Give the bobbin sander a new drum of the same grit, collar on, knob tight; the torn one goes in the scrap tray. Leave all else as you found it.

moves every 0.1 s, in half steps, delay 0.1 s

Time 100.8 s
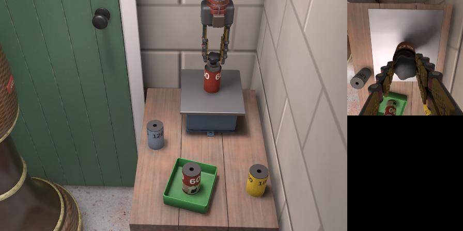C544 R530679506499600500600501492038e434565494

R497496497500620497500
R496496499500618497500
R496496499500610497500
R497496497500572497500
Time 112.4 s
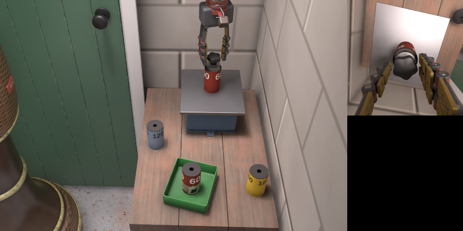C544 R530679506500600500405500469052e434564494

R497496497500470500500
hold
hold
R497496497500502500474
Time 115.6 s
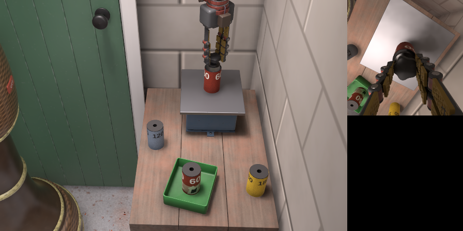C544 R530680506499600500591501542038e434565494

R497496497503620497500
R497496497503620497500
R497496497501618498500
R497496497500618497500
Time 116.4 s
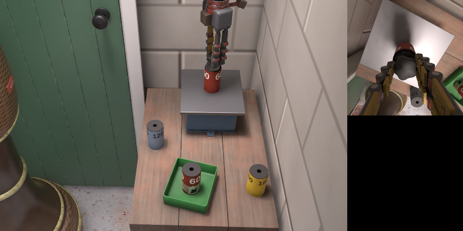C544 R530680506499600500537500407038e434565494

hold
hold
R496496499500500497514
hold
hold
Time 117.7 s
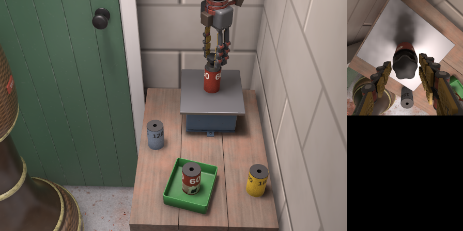C544 R530680506500600500567500426052e434565494

R497496497500382500500
R497496497500380500500
R497496497498380499500
R497496497497382500500
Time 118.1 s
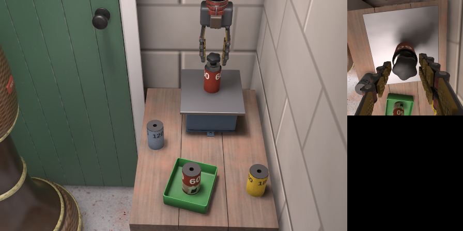C544 R530680506500600500600500500052e434565494

R496496499497382500500
R496496499500382500500
R497496497500382500500
R498496496500382500500
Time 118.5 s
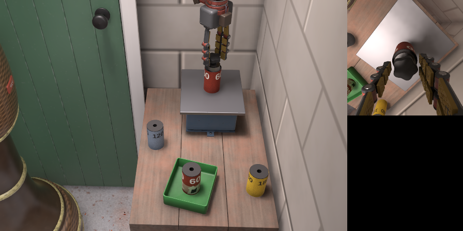C544 R530680506500600500567500574052e434565494

R497496497497380500500
R497496497497380500500
R496496499500382500500
R497496497500382500500
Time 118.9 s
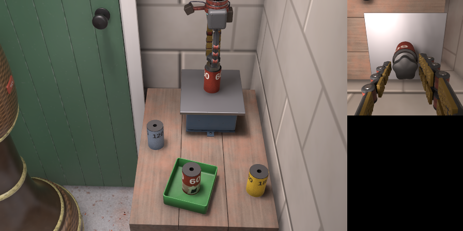C544 R530680506500600500489500599052e434565494

R497496497500382500500
R497496497498382499500
R497496497498382499500
R497496497498380499500
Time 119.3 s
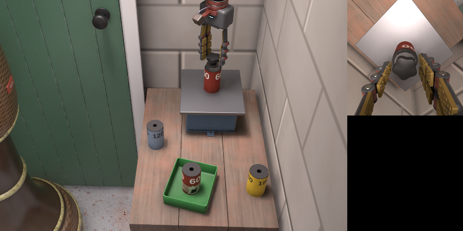C544 R530680506500600500419500559052e434565494

R498496499499380502500
R497496497499382502500
R496496499500382500500
R496496499498406499500
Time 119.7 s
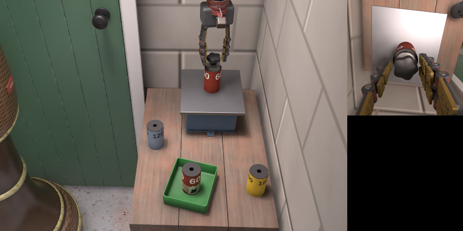C544 R530680506500600500402500479052e434566494

R497494497498450499500
R497496497500486500500
hold
hold
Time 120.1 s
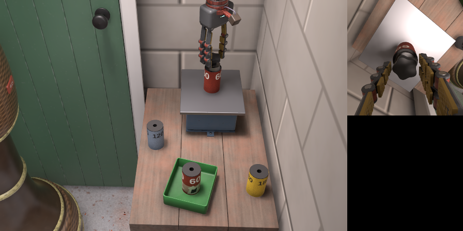C544 R530680506500600500420500440052e434565494

hold
R496496499501500498474
hold
hold
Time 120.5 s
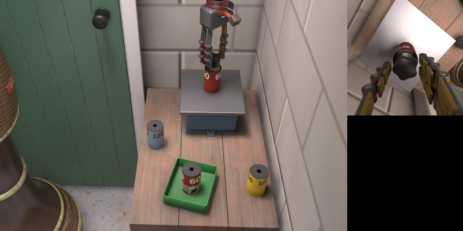C544 R530680506500600500420500440052e434565494

hold
hold
hold
hold
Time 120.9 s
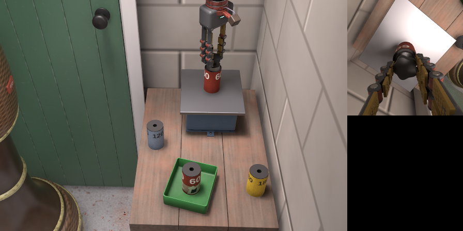C544 R530680506500600500420500440039e434565494

hold
R497496497500508500500
R497496497500544500500
R497496497500584500500
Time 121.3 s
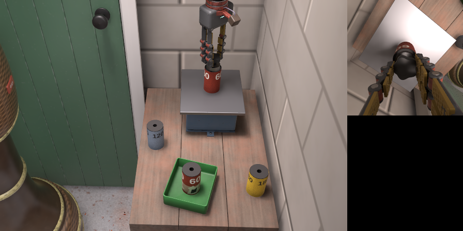C544 R530680506500600500419500442038e434565494

R497496497502608501500
R497496497502612501500
R497496497503612500500
R497496497503612500500
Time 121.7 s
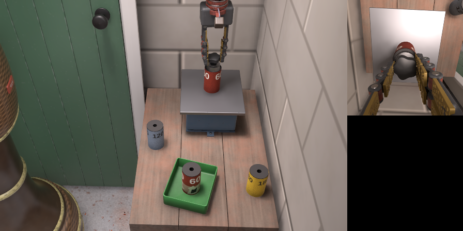C544 R530680506500600500400500505038e434565494

R497496497503612500500
R497496497503612500500
R495496496503614500500
R495496496503614497500
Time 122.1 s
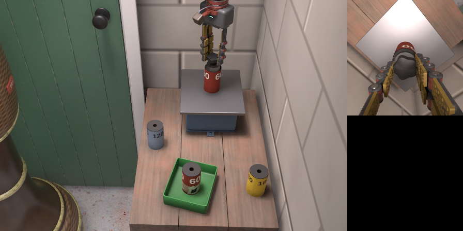C544 R530680506500600499433500574038e434565494

R495496496503612497500
R495496496503612500500
R496496499503612500500
R496496499503612500500
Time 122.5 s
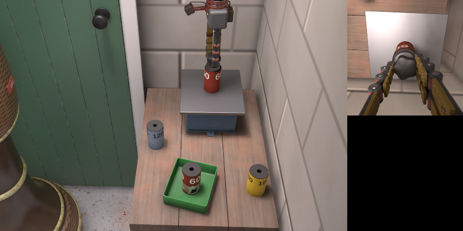C544 R530680506500600499506501600038e434565494

R496496499504612498500
R496496499503612497500
R496496499503612497500
R496496499503612497500
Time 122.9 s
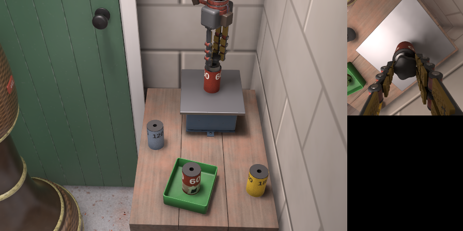C544 R530680506499600499575501566038e434565494

R496496499503612497500
R496496499503608497500
R496496499503578497500
R496496499501546496500
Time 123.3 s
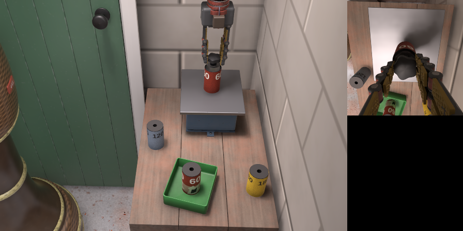C544 R530680506499600499600501494038e434566494

R496496499501528496500
R496496499501524496500
R496496499501522496500
R496496499500522497500
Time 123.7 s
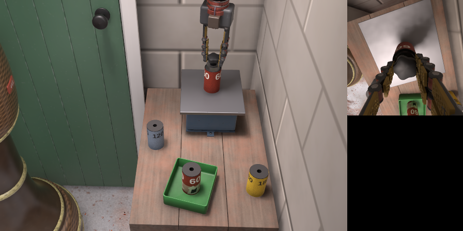C544 R530680506499600500595501468038e434566494

R496496499500522497500
R496496499500524497500
R496496499500524497500
R496496499500524497500
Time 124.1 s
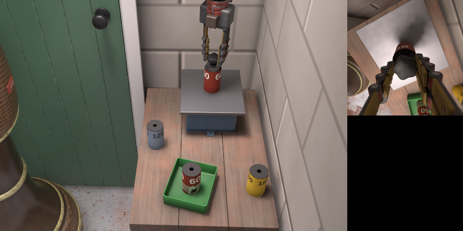C544 R530680506499600500589501453038e434566494

R497496500500524497500
R497496500500524497500
R497496500500524497500
R496496499500524497500
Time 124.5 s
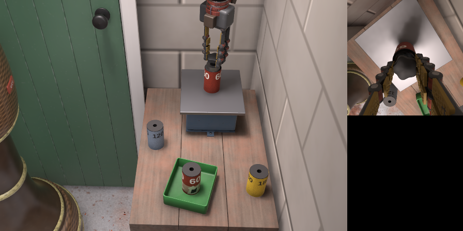C544 R530680506499600500580501440038e434566494

R496496499500520497500
R497496497500514497500
R497496500500512497500
R497496500498512499500
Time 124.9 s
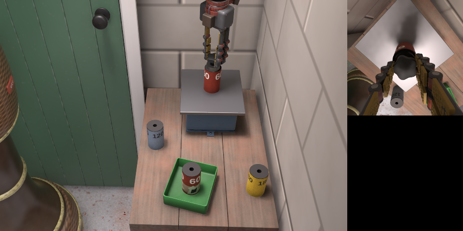C544 R530680506500600500573501431038e434565494

R497496500498512499500
R497496497500512500500
R496496499500500500500
hold
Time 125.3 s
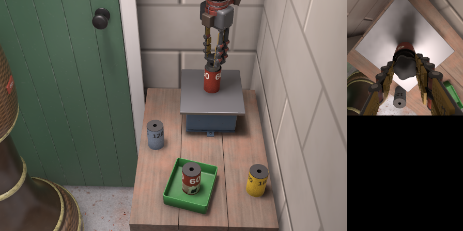C544 R530680506500600500569500427038e434565494

hold
R496496499500496500500
hold
R496496499500496500532
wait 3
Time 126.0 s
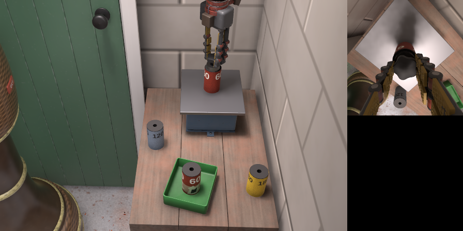C544 R530680506500600500569500428039e434565494

R497496497
hold
hold
hold
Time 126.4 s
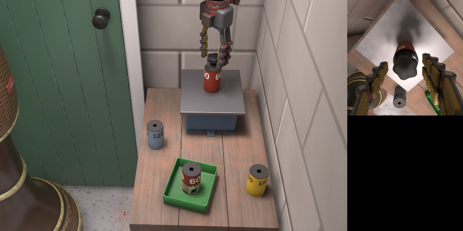C544 R530680506499600500570500428069e434565494

R497494497
R497474497
R497450497
R497422497
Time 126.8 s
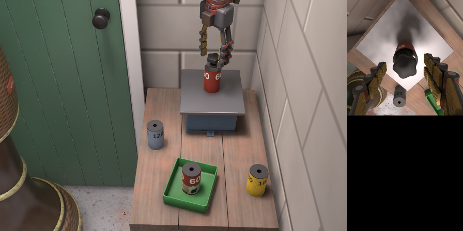C544 R530678506499600500570500429070e434565494

R491406498
R480398496
R466402494
R445414489
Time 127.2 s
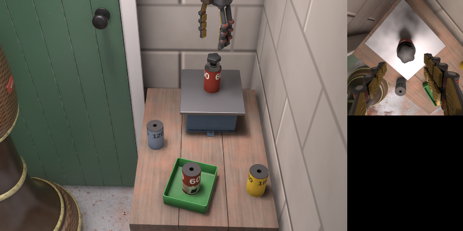C544 R528660505500600500570500429070e430553493

R428426488
R418444484
R417458486
R431470488
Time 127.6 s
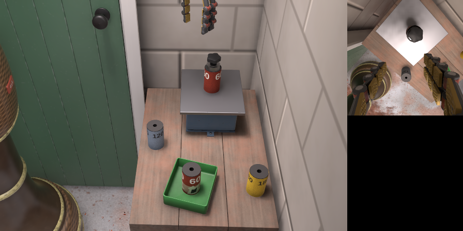C544 R513646503500600500570500429070e419534492

R450478491
R474488493
R490496496
R497498497
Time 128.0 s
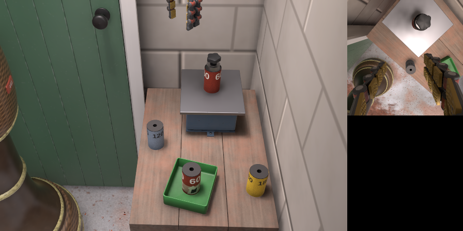C544 R505643502500600500570500429070e411525491

hold
hold
hold
hold
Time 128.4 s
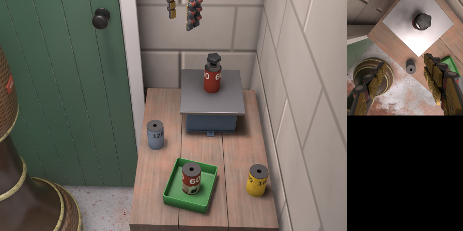C544 R505643502500600500570500429070e411525491

R497494497
hold
hold
hold
